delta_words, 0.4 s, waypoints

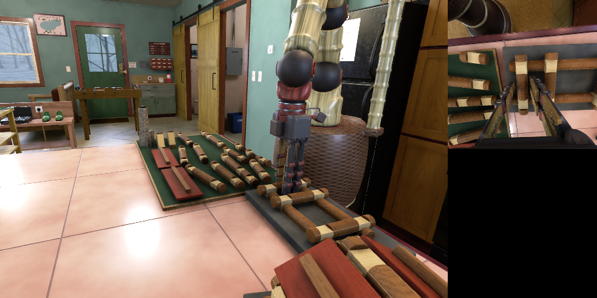R 161 280 619, 0 100 0, 35 0 -93, 36. Camera 331, 0 30 95, 100 -1 0

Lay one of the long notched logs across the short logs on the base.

R left 4 up 30 away 11 cw 2 open 3
